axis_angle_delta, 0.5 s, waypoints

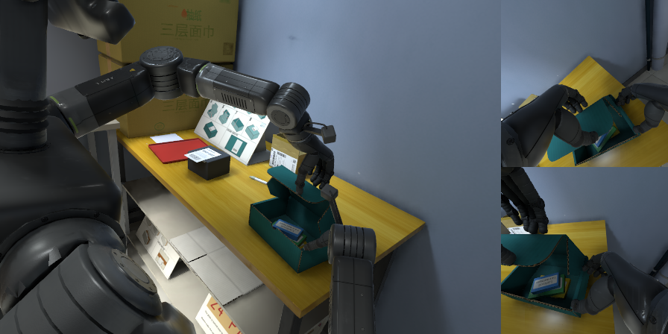R 569 -129 82, 9 68 -72, 98 -18 -5, 63, tips 15 8 125, 21 86 126, 5 86 126, -12 87 121, -27 90 109. L 587 -58 197, -3 0 -100, -99 12 3, 50, tips 16 -9 125, 21 -77 125, 4 -71 122, -12 -78 121, -27 -80 109. Base. Camera 23 -441 549, 62 66 -43, 76 -65 10

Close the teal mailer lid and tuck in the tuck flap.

right position: 0.1 0.0 -0.9; rotation: -0.93 -0.22 0.30 0.6; gripper: 6.3; thumb: -0.7 0.0 0.0; index: 0.0 0.0 0.0; middle: 0.0 0.0 0.0; ring: 0.0 0.1 0.0
left position: -1.5 0.3 -4.1; rotation: -0.08 -1.00 0.02 14.2; gripper: 4.0; thumb: -0.1 -1.4 -0.1; index: 0.0 0.0 0.0; middle: 0.0 -1.1 0.6; little: 0.0 0.0 0.0
base: 0.0 0.0 0.0
